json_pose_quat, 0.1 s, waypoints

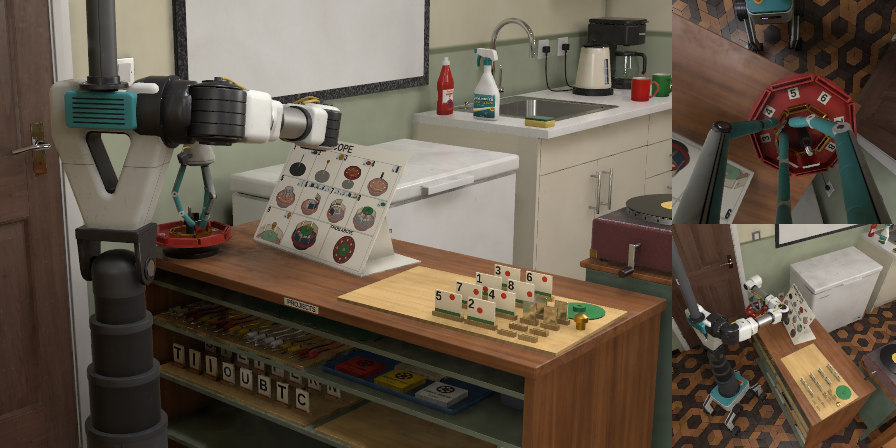R 546 43 904, -1 1 -100, 55 84 0, 18, tips 0 -15 199, 13 8 199, -13 8 199. Base. Camera -1827 -902 1543, 94 24 -25, 24 -97 0
{"arm": {"position": [0.546, 0.043, 0.904], "rotation": [0.008, -0.286, -0.958, -0.001], "gripper": 0.018, "thumb": [0.000, -0.015, 0.199], "index": [0.013, 0.008, 0.199], "middle": [-0.013, 0.008, 0.199]}, "base": [0.000, 0.000, 0.000]}

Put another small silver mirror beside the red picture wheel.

{"arm": {"position": [0.546, 0.042, 0.941], "rotation": [0.010, -0.289, -0.957, -0.001], "thumb": [0.000, -0.016, 0.199], "middle": [-0.013, 0.007, 0.199]}}
